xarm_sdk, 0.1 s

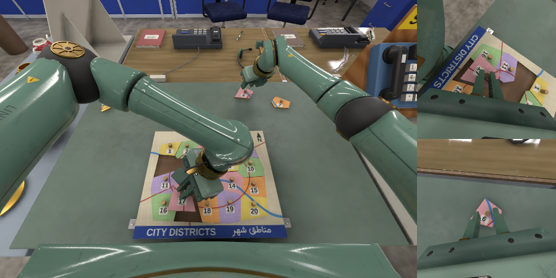R 722 -166 54, 43 15 -89, 34 -94 0, 29. L 275 66 67, -22 54 -82, 92 39 1, 11. Base. Head 0 57. Camera 161 0 499, 54 0 -84, 0 -100 0
right.set_servo_cartesian([721.9, -165.7, 53.7, 179.9, -27.3, 20.1])
right.set_gripper_position(224)
left.set_servo_cartesian([275.3, 66.4, 67.0, 179.5, -35.3, 113.0])
left.set_gripper_position(84)
base.move(0.0, 0.0, 0.0)
head.move(-0.1, 57.0)

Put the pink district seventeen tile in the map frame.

right.set_servo_cartesian([723.7, -165.5, 48.5, 179.8, -27.7, 19.9])
left.set_servo_cartesian([257.8, 55.1, 54.4, 179.9, -35.1, 112.9])
left.set_gripper_position(0)
base.move(-0.1, 0.0, 0.0)
